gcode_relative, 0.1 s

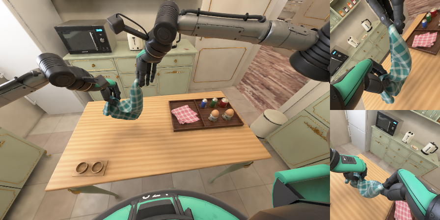R 459 30 329, -13 26 -96, 97 21 -8, 0, tips 15 42 125, 24 49 125, 4 49 125, -12 47 122, -28 49 109. L 460 153 242, 0 -1 -100, -91 41 0, 0, tips 17 -43 122, 21 -58 125, 4 -55 125, -12 -51 122, -28 -54 109. Base. Head -8 46. Camera 90 -11 567, 67 -10 -74, -14 -99 0

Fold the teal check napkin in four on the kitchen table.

T1 G91 G1 X-0.1 Y3.3 Z4.1 A-3.1 B-1.1 C-1.4 S0.0
T2 G91 G1 X0.3 Y-1.5 Z-2.4 A0.0 B0.0 C1.4 S0.0
